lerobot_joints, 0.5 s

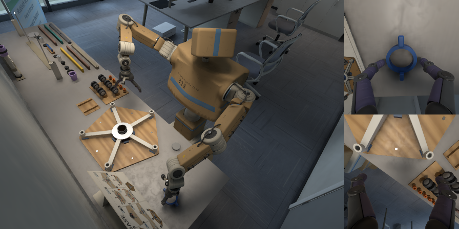R joints 134 57 -128 130 -76 16 -152, 299 -362 188, 0 -1 -100, 64 -77 1, 126, tips 0 -85 140, 0 85 140. L joints 88 13 -125 39 -63 25 123, 515 308 23, 0 0 -100, -100 0 0, 80, tips 0 50 146, 0 -47 147. Torso joints 501. Base. Camera 789 464 1067, -49 -41 -76, -72 69 9
{"right_j1.pos": 133.6, "right_j2.pos": 57.3, "right_j3.pos": -127.8, "right_j4.pos": 130.5, "right_j5.pos": -76.0, "right_j6.pos": 15.6, "right_j7.pos": -151.9, "right_grip.pos": 100, "right_thumb_x.pos": 0.0, "right_thumb_y.pos": -85.0, "right_thumb_z.pos": 139.6, "right_index_x.pos": 0.0, "right_index_y.pos": 84.7, "right_index_z.pos": 140.4, "left_j1.pos": 88.0, "left_j2.pos": 13.3, "left_j3.pos": -125.3, "left_j4.pos": 39.0, "left_j5.pos": -62.9, "left_j6.pos": 24.6, "left_j7.pos": 122.8, "left_grip.pos": 63, "left_thumb_x.pos": 0.0, "left_thumb_y.pos": 49.6, "left_thumb_z.pos": 145.8, "left_index_x.pos": 0.0, "left_index_y.pos": -46.8, "left_index_z.pos": 146.7, "t1.pos": 501.2, "forward.pos": 0.0, "left.pos": 0.0, "turn_left.pos": 0.0}

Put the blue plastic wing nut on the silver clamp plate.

{"right_j1.pos": 133.6, "right_j2.pos": 57.3, "right_j3.pos": -127.8, "right_j4.pos": 130.5, "right_j5.pos": -76.0, "right_j6.pos": 15.6, "right_j7.pos": -151.9, "right_grip.pos": 100, "right_thumb_x.pos": 0.0, "right_thumb_y.pos": -85.6, "right_thumb_z.pos": 139.9, "right_index_x.pos": 0.0, "right_index_y.pos": 84.9, "right_index_z.pos": 140.2, "left_j1.pos": 86.1, "left_j2.pos": 12.3, "left_j3.pos": -125.9, "left_j4.pos": 36.7, "left_j5.pos": -61.5, "left_j6.pos": 24.9, "left_j7.pos": 122.5, "left_grip.pos": 58, "left_thumb_x.pos": 0.0, "left_thumb_y.pos": 41.4, "left_thumb_z.pos": 145.9, "left_index_x.pos": 0.0, "left_index_y.pos": -42.7, "left_index_z.pos": 146.7, "t1.pos": 501.2, "forward.pos": 0.0, "left.pos": 0.1, "turn_left.pos": 0.0}
